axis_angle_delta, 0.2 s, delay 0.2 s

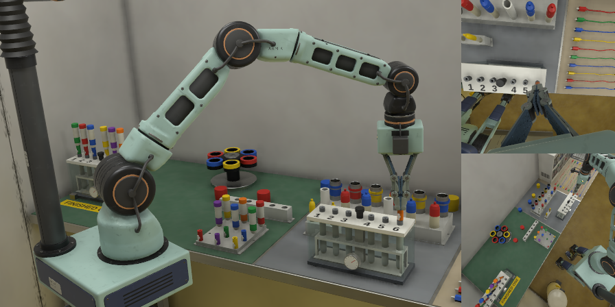R 543 -309 1052, 1 -2 -100, 58 -81 2, 0. Base. Camera -589 -1055 1640, 62 72 -32, 74 -67 -7

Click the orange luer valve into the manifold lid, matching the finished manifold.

position: 0.0 0.0 0.9; rotation: 0.80 0.60 -0.01 0.9; gripper: 2.0
base: 0.0 0.0 0.0
